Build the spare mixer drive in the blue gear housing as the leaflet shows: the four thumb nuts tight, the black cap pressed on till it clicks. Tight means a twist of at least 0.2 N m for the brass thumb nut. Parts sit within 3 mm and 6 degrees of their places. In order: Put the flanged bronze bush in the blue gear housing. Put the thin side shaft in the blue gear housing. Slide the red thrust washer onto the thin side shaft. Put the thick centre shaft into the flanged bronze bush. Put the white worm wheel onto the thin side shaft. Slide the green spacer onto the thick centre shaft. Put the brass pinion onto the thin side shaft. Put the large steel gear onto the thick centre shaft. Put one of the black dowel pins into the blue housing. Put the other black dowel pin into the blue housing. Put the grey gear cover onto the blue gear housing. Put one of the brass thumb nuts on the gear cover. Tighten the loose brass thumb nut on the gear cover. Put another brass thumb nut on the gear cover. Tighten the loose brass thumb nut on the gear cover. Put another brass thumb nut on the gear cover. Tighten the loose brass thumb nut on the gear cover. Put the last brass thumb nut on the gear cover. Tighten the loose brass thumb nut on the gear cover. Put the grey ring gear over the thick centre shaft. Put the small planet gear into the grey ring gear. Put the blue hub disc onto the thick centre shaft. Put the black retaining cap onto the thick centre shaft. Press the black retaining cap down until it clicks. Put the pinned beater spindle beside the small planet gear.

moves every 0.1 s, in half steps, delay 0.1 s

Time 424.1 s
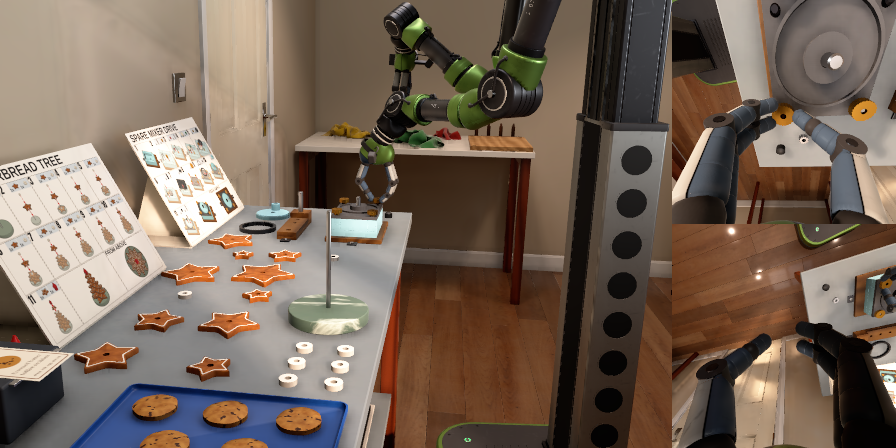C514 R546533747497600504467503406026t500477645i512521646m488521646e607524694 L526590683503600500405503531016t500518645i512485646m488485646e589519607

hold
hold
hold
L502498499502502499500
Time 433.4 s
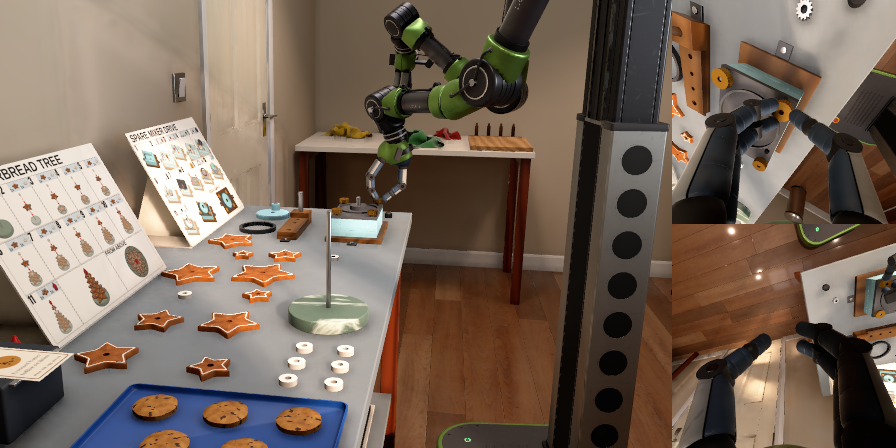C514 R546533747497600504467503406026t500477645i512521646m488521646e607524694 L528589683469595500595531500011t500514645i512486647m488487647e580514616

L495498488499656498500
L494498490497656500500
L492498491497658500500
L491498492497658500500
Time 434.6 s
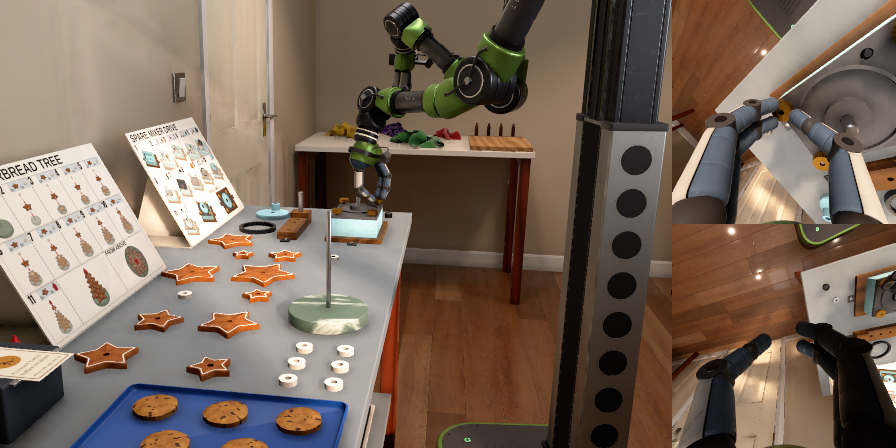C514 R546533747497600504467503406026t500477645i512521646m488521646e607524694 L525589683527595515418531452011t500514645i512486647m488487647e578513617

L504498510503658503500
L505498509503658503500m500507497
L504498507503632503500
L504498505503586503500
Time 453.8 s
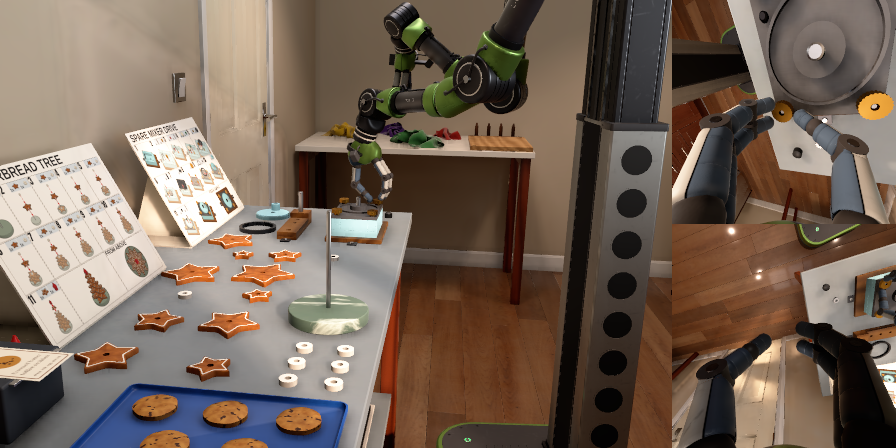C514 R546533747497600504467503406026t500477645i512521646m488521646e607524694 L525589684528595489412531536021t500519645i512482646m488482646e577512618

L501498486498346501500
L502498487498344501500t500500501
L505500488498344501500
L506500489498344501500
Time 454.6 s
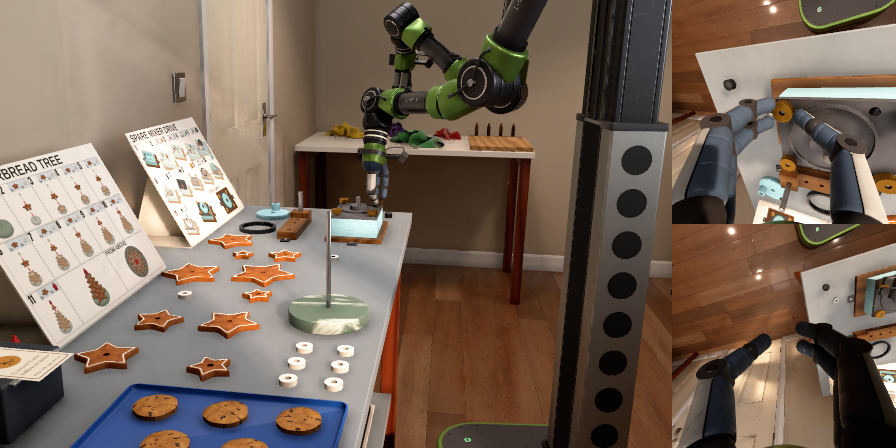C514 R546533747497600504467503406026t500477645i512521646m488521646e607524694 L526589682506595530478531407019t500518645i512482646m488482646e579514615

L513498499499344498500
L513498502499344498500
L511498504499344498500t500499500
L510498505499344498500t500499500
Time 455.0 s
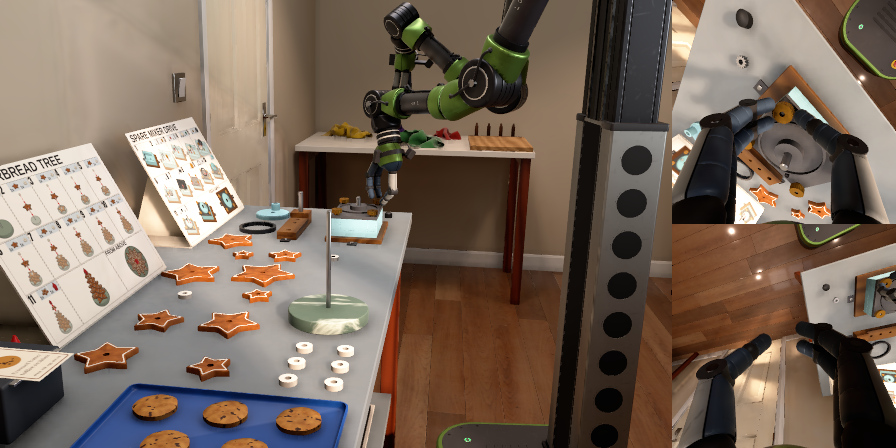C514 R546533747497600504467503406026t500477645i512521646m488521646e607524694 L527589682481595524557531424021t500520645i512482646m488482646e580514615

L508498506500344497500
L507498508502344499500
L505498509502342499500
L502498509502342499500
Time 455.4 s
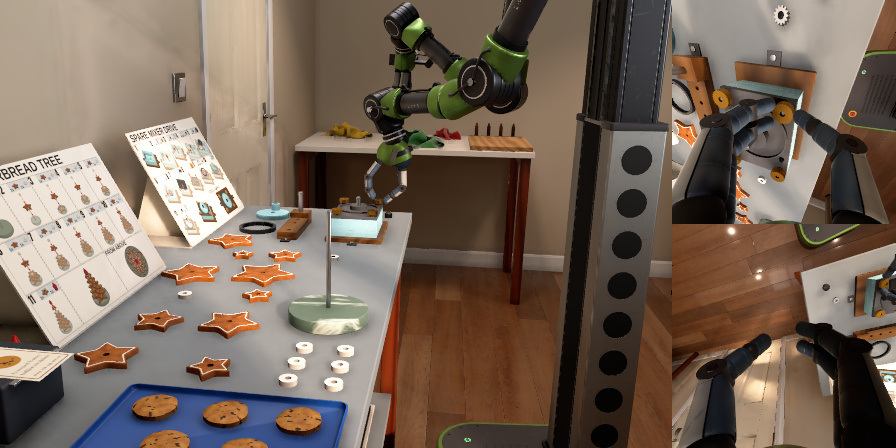C514 R546533747497600504467503406026t500477645i512521646m488521646e607524694 L527589683469595502595531494020t500519645i512482646m488482646e580513616

L499498508502342499500
L498500507502344499500
L495500507502344499500
L494498505503344500500
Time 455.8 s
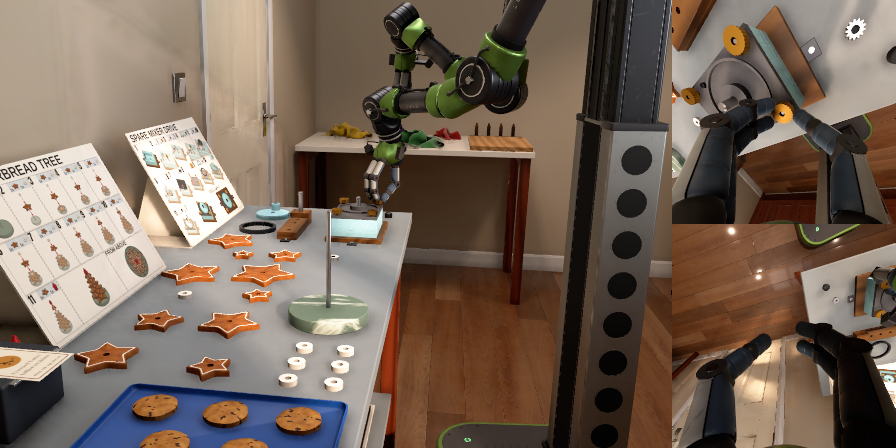C514 R546533747497600504467503406026t500477645i512521646m488521646e607524694 L527589684479595477565531570020t500519645i512482646m488482646e579513618

L493498504503344500500
L492498499501344502500
L492498499501352502500
L493498501501392502500
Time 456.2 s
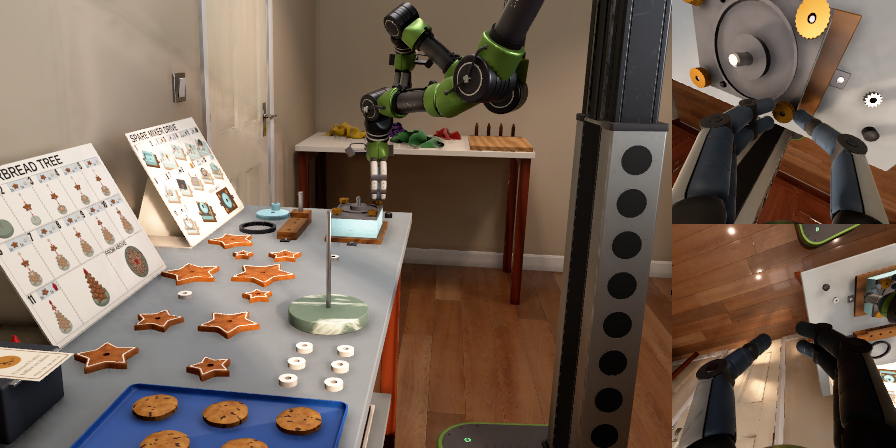C514 R546533747497600504467503406026t500477645i512521646m488521646e607524694 L526589684504595469488531594020t500519645i512482646m488482646e578512618

hold
hold
L503498497501492502500
L503498497
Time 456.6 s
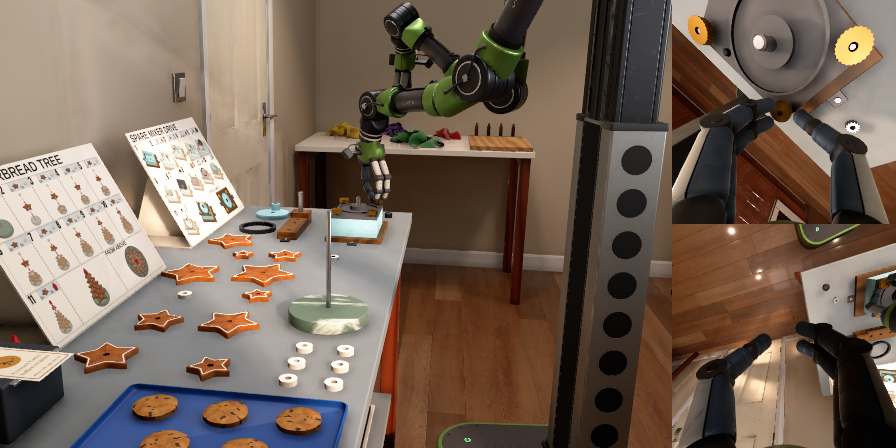C514 R546533747497600504467503406026t500477645i512521646m488521646e607524694 L525589685514595473455531584020t500519645i512482646m488482646e577511619

hold
hold
Lt500495500i500505500m500505500
hold
Lt500495500i500505500m500505500
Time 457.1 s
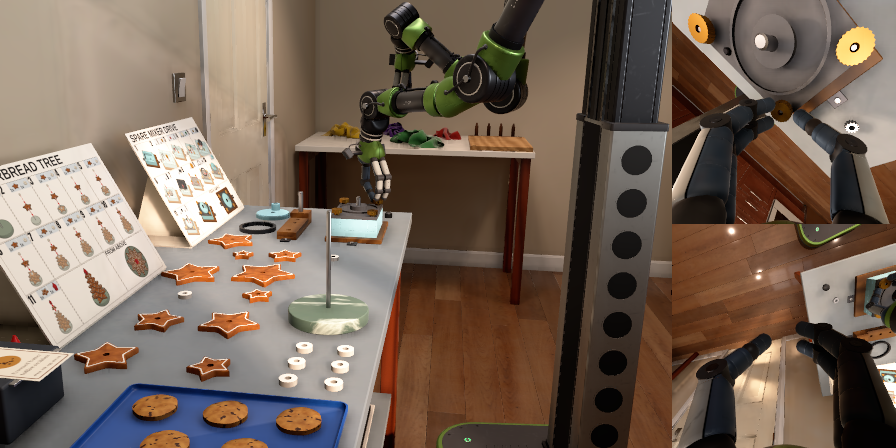C514 R546533747497600504467503406026t500477645i512521646m488521646e607524694 L525589685514595474454530584018t500518645i512483647m488483647e578512618

L503500497i500501500m500501500
Lt500496499i500503499m500503499
Lt500493496i500506497m500506497
Lt500490495i500509496m500509496
hold
L502500499500514500500i500509497m500509497
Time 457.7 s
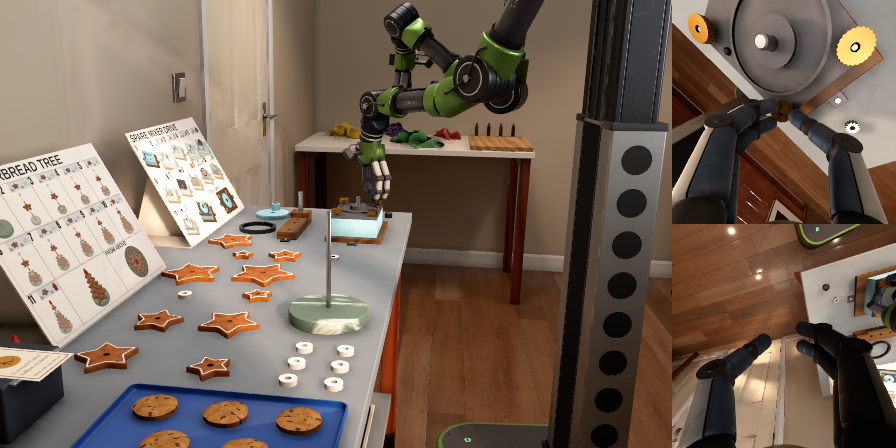C514 R546533747497600504467503406026t500477645i512521646m488521646e607524694 L525589685514595473455530584012t500514645i512485647m488485647e578512618

L504500499500540500500t500491497
L507500499500576500500
L511500498500612500500
L513500497502636499500
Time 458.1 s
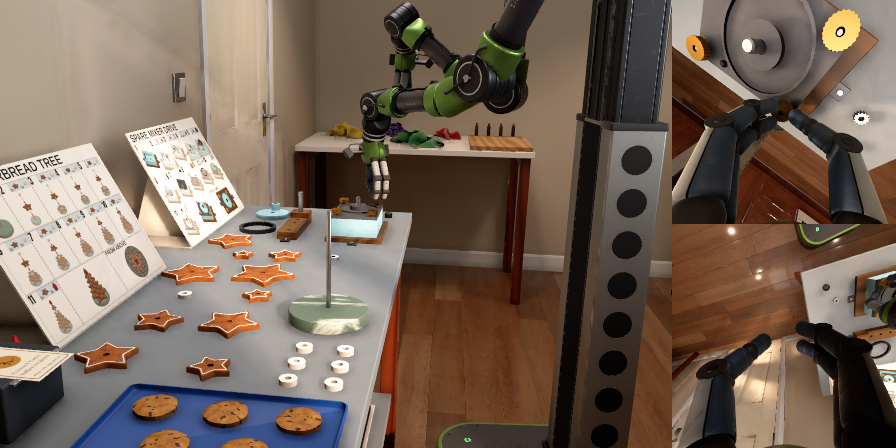C514 R546533747497600504467503406026t500477645i512521646m488521646e607524694 L526589685507595470477531592011t500514645i512485647m488486646e578512619

L514500495502650499500
L513500494502656499500
L513498491502658499500
L511498488503658497500
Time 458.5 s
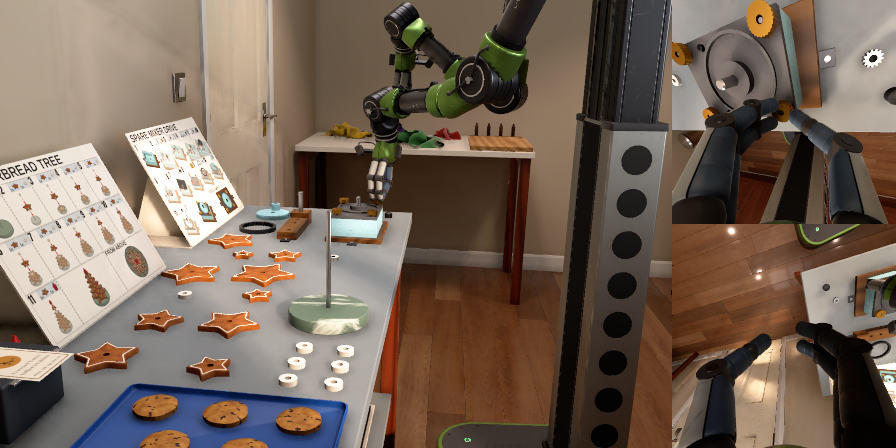C514 R546533747497600504467503406026t500477645i512521646m488521646e607524694 L527589685483595474552531579011t500514645i512486647m488486646e579512618

L508498488500658497500
L507498486500656497500
L504498486499656498500
L501498486499656498500
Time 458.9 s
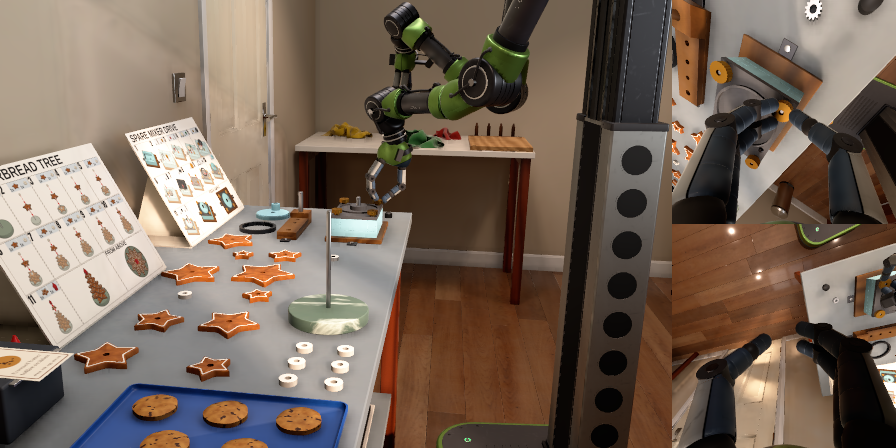C514 R546533747497600504467503406026t500477645i512521646m488521646e607524694 L528589683469595497594531511011t500514645i512486647m488486647e580514616

L498498486499656498500
L495498488499656498500
L492498488497658500500
L492498491497658500500
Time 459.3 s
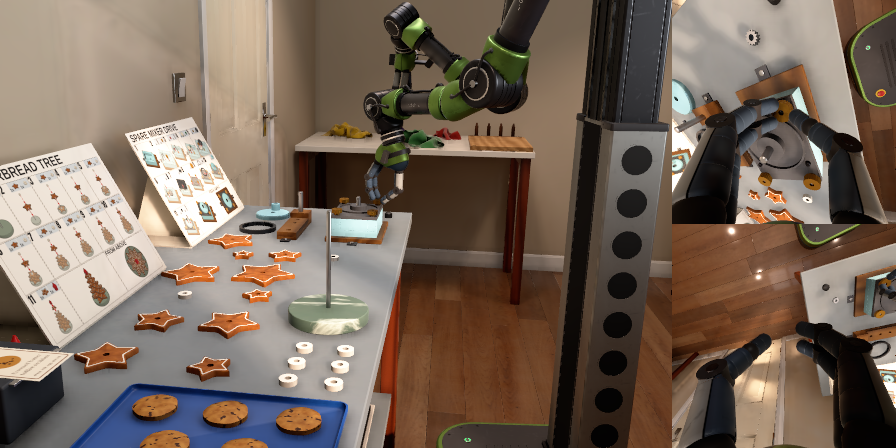C514 R546533747497600504467503406026t500477645i512521646m488521646e607524694 L527590682478595522569531435011t500514645i512486647m488486647e580514615

L489498494497658500500
L489498496496658501500
L489498499497658503500
L490498501497658503500
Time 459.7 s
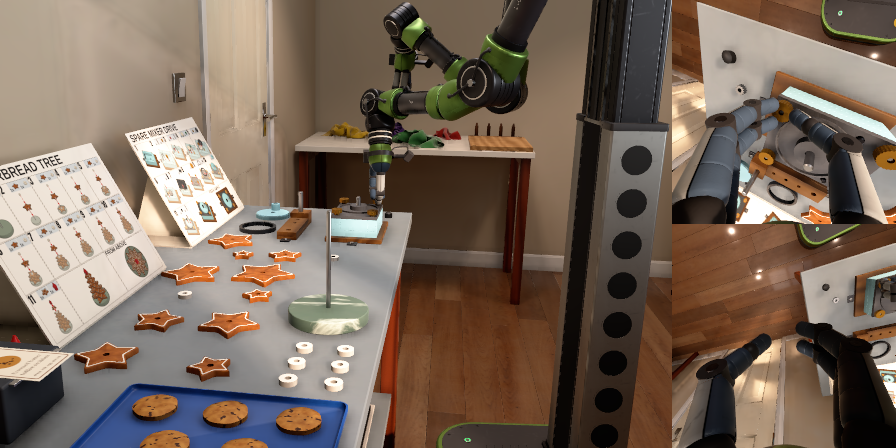C514 R546533747497600504467503406026t500477645i512521646m488521646e607524694 L526590682503595531494531405011t500514645i512486647m488486647e579514615

L490498504500658503500
L492498507500658503500
L494498508500658503500
L498498510500656503500
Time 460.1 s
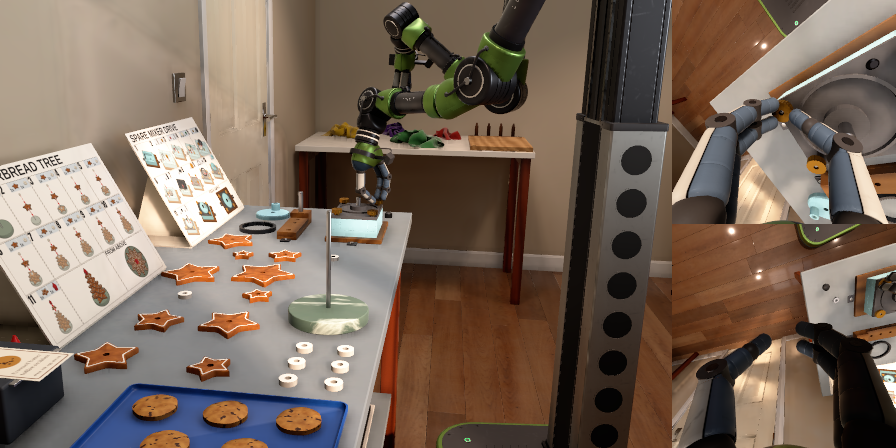C514 R546533747497600504467503406026t500477645i512521646m488521646e607524694 L525590682526595518423531444011t500514645i512486647m488486647e578513617

L501498510500656503500
L504498510503656503500
L505498509503658503500
L505498509503632503500
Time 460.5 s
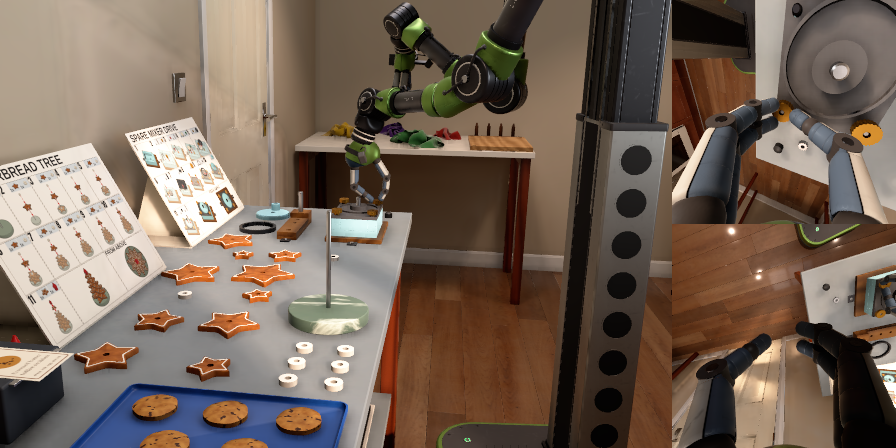C514 R546533747497600504467503406026t500477645i512521646m488521646e607524694 L525590684530595492408531523011t500515645i512486647m488487646e577512618

L504498505503584503500
L501498502
L500498500503514500500t500492497i500507497m500506498
Lt500494498i500506497m500505498
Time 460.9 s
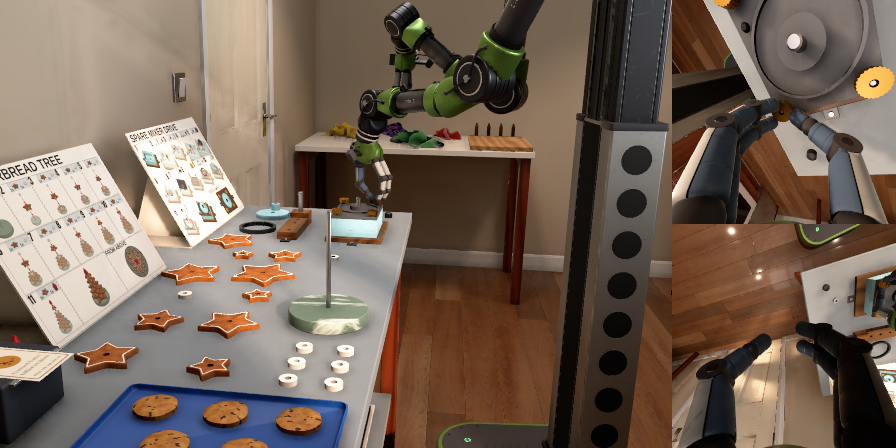C514 R546533747497600504467503406026t500477645i512521646m488521646e607524694 L525590684522595480428530562011t500514645i512486647m488486647e578512618

hold
Lt500493498i500506498
hold
hold
L500498497
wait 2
Lt500495498i500506498m500505498
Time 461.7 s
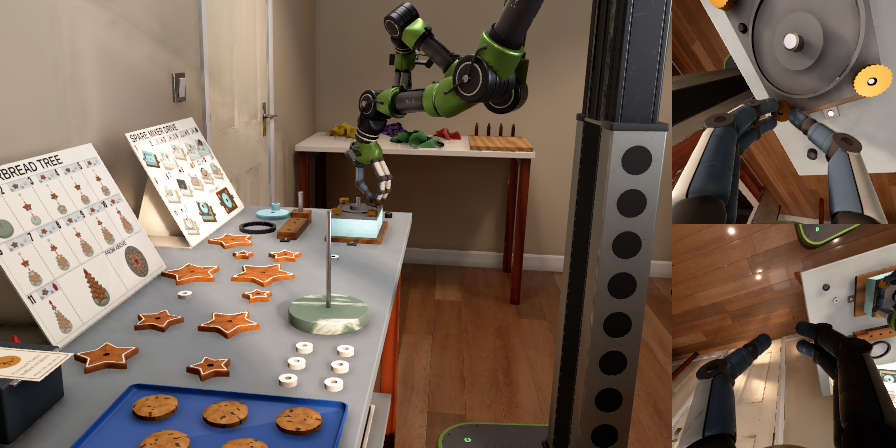C514 R546533747497600504467503406026t500477645i512521646m488521646e607524694 L525590685523595480428530563012t500513645i512485647m488485647e577512618

Lt500499499i500502499m500502499
Lt500504500i500498499m500498499
Lt500505501i500497500m500497500
L500498497t500505501i500497500m500497500
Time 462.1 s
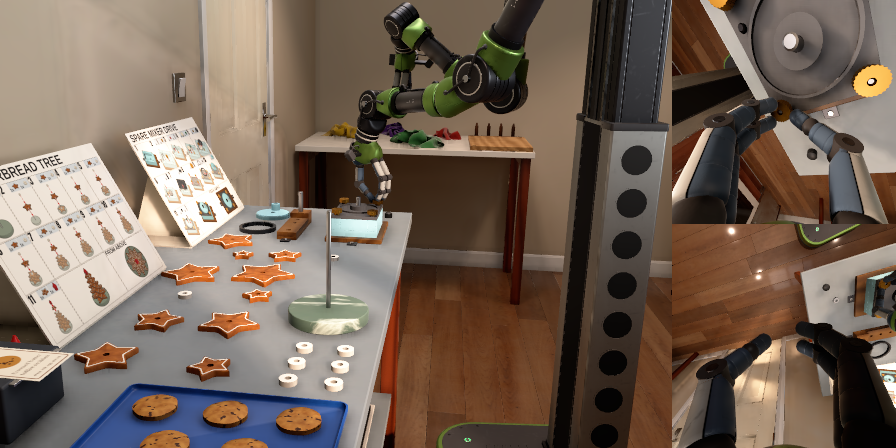C514 R546533747497600504467503406026t500477645i512521646m488521646e607524694 L525590685523595480428530563014t500516645i512484646m488484647e577512618

hold
L502500496500486500500t500501500i500499500
L500498494500460500500
L499498493500426500500
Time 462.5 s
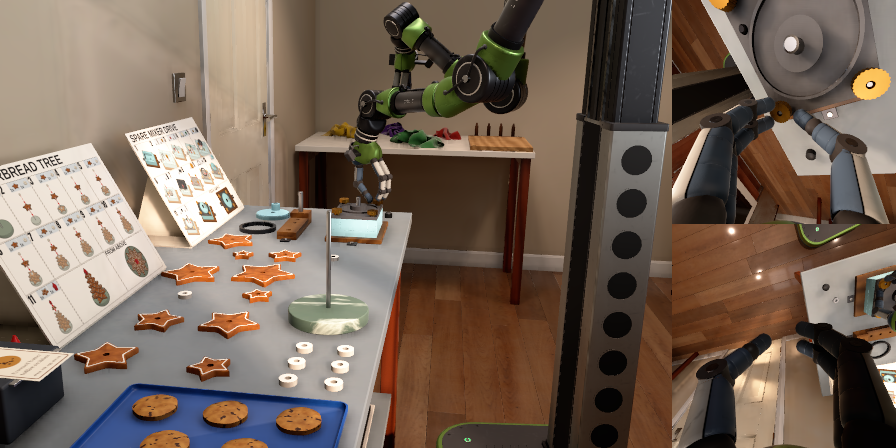C514 R546533747497600504467503406026t500477645i512521646m488521646e607524694 L524590684523595481426530560020t500519646i512482647m488482647e577512618

L498498489500392500500
L498500486500370500500
L500500484498356501500
L502498487498352501500
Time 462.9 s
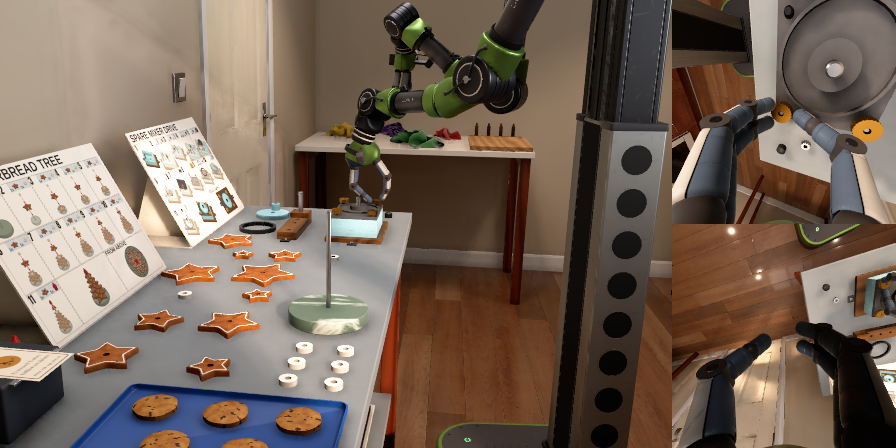C514 R546533747497600504467503406026t500477645i512521646m488521646e607524694 L524589683531595498405531509020t500518645i512482647m488482647e577512618

L505500485498350501500
L507500486498350501500
L508500488498350501500t500502501
L512500489497350500500t500502501
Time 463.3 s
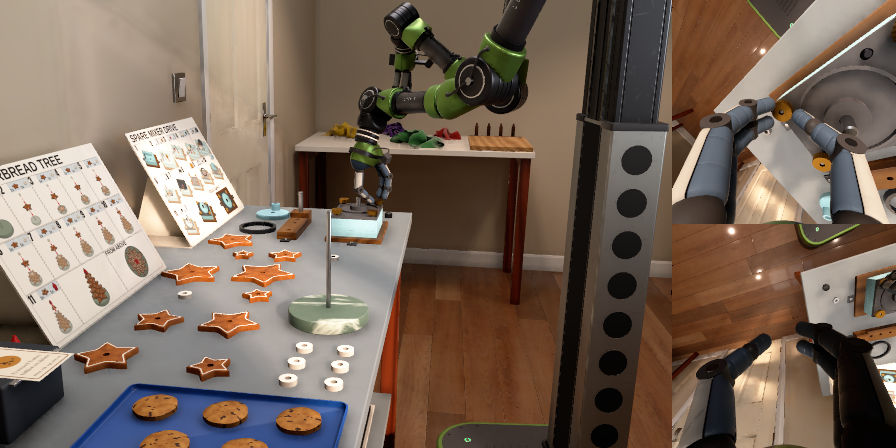C514 R546533747497600504467503406026t500477645i512521646m488521646e607524694 L525589682522595521430531436019t500518645i512482647m488482647e578513616

L515500492499350498500
L516500497499350498500
L523502496499350496500t500497499
L531502496499350496500t500496498
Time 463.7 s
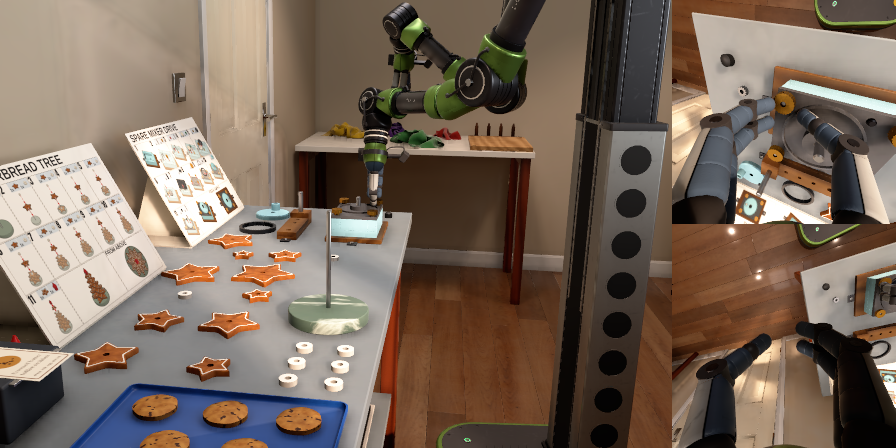C514 R545534747497600504467503406026t500477645i512521646m488521646e607524694 L523589682497595531500531405024t500523647i512482647m488482647e579513616

L541502501500350494500t500495498
L548500509503350492500
L551498519505348490500
L549496532508348491500
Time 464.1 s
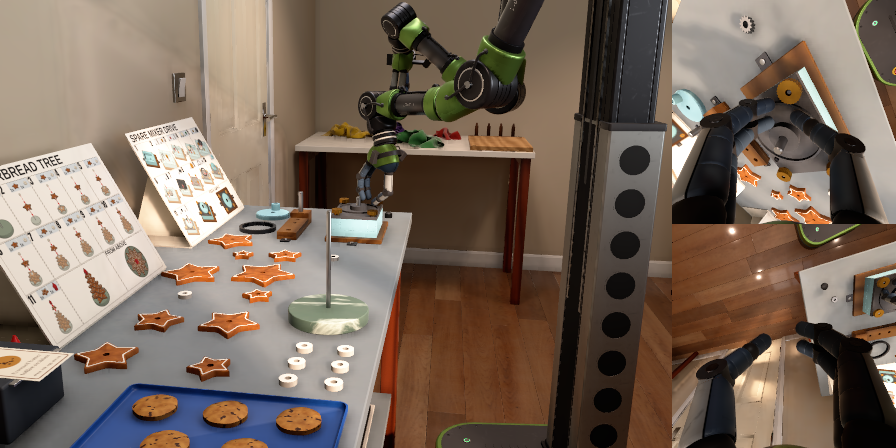C514 R544533745498600504467503406026t500477645i512521646m488521646e607524694 L522590678473595518570532437015t500514644i512482647m488482647e580514615

L545492543509350492500t500507502
L522494531505346496500t500507502
L501500520505348496500t500504501
L492502507505372496500t500501500
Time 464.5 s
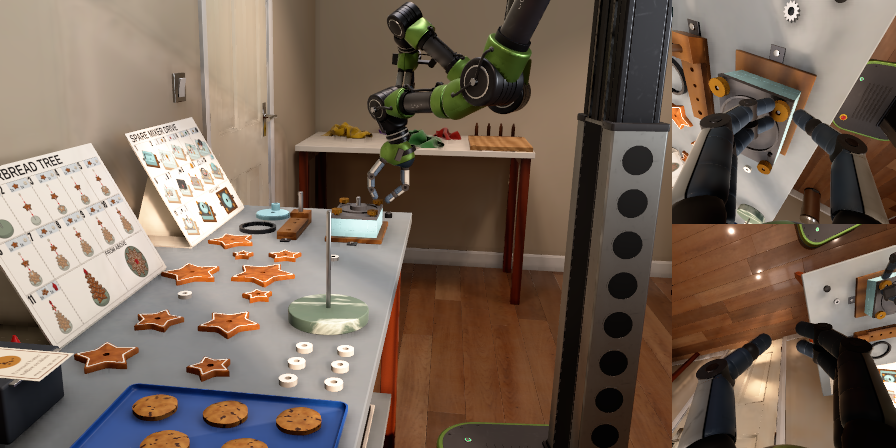C514 R548533748497600504467502406026t500477645i512521646m488521646e608524694 L529589684468595495594532510020t500519645i512482647m488482647e580513617

L493502498505418496500
Lt500499500
L504498499
hold
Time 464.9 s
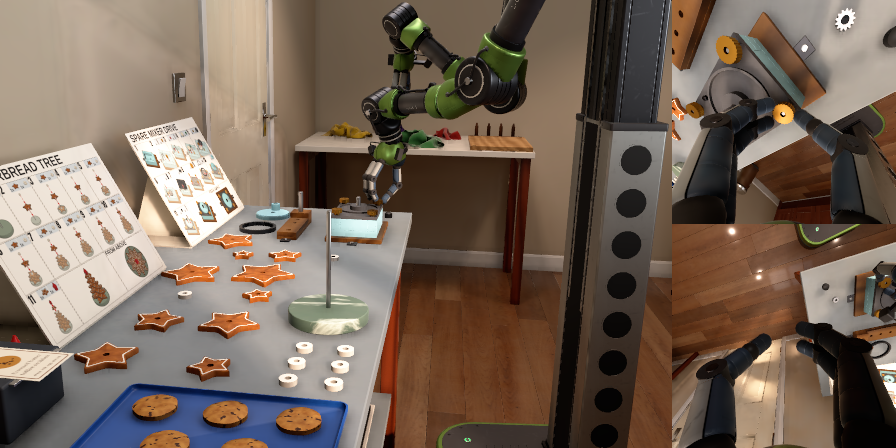C514 R545533746498600504467503406026t500477645i512521646m488521646e607524694 L527590684475596483580530552021t500520645i512482647m488482647e579513617

hold
Lt500496500i500504500m500505500
Lt500495500i500505500
Lt500495500i500505500m500505500
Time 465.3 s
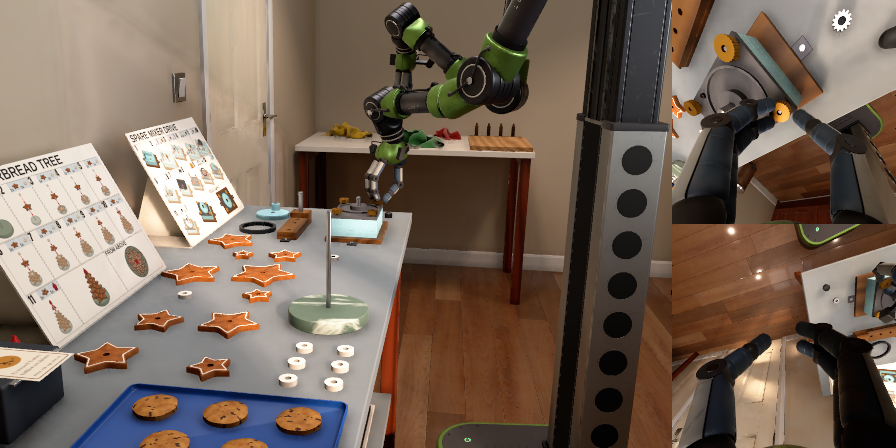C514 R546533747497600504467503406026t500477645i512521646m488521646e607524694 L528590685475595483580530552017t500517645i512483647m488484647e579513617

Lt500495500i500505500m500500499
Lt500500499i500506500
Lt500495498i500504499m500505499
Lt500484493i500512495m500513496
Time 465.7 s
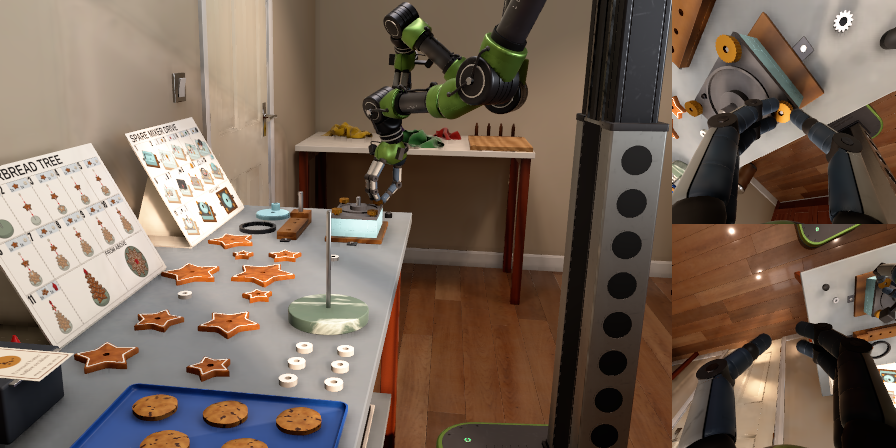C514 R546533747497600504467503406026t500477645i512521646m488521646e607524694 L527589684475595484580530552013t500516646i512487648m488485646e579513617

Lt500479490i500516492m500517494
L503500497500502500500m500517493
L502500496500520500500t500481491i500518491m500519492
L502500493500542500500t500483491i500520490m500521490
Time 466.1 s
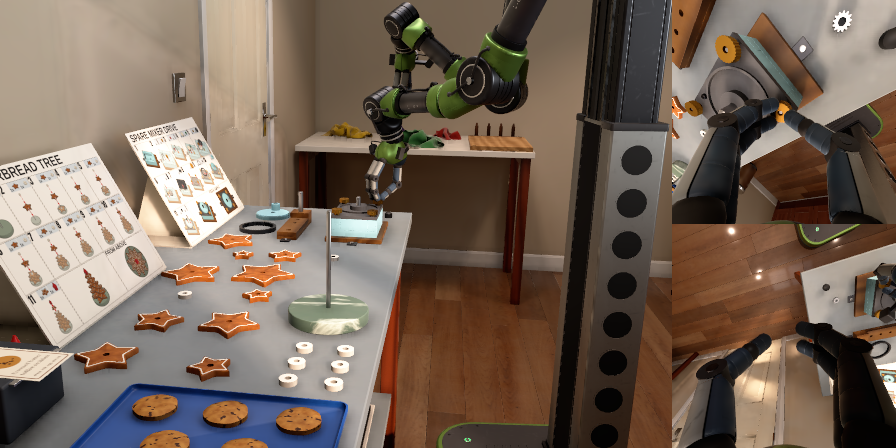C514 R546533747497600504467503406026t500477645i512521646m488521646e607524694 L528589684475595484580530552006t500509642i512486648m488485648e579513617

L504500489500574500500t500480490i500522489m500523489
L502500487500600500500t500479489i500523488m500524488
L501500486500618500500
L500500484498626501500
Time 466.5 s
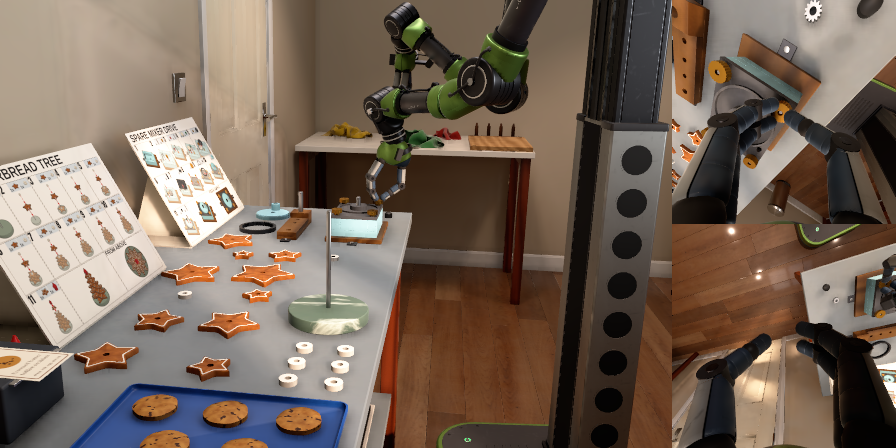C514 R546533747497600504467503406026t500477645i512521646m488521646e607524694 L528589684471596496594530515006t500509642i512486648m488485647e580513617

L497500484498630501500
L495500486498630501500
L491500487500630500500
L489500488498630501500
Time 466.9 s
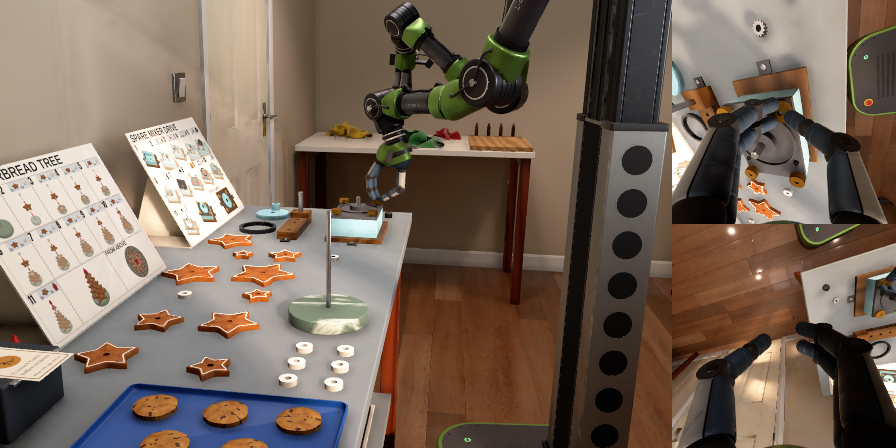C514 R546533747497600504467503406026t500477645i512521646m488521646e607524694 L528589682473595514585530457006t500509642i512486648m488485648e580514616

L489500491498630501500
L488500492498630501500
L488500495500630503500
L486500496500624503500
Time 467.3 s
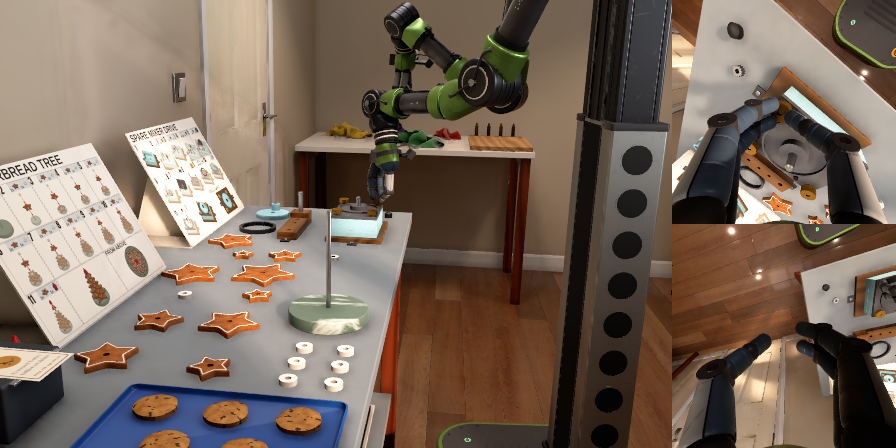C514 R546533747497600504467503406026t500477645i512521646m488521646e607524694 L527589681490595528536530412006t500508642i512486648m488485648e579514615

L490500498500592503500
hold
hold
L499500498501510502500
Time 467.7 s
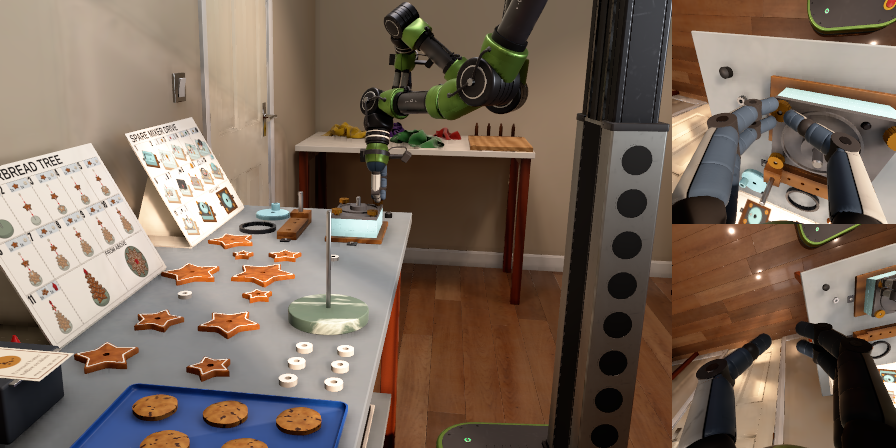C514 R546533747497600504467503406026t500477645i512521646m488521646e607524694 L526589681505596529484529406006t500508642i512485648m488485648e579513616

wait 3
Lt500483491i500521489m500522489
Lt500495498i500511494m500511495
Lt500509502i500499497m500499498
Lt500514504i500494499m500495499
